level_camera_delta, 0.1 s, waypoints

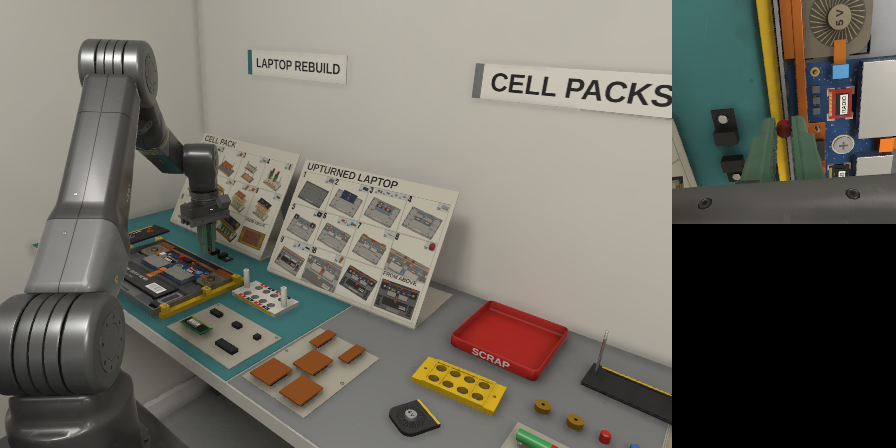R -305 495 1111, 0 100 0, -65 0 -76, 12. Base. Camera 553, 1 35 93, 100 -3 0

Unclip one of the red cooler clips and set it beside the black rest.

R523501504500500500488 B500500500
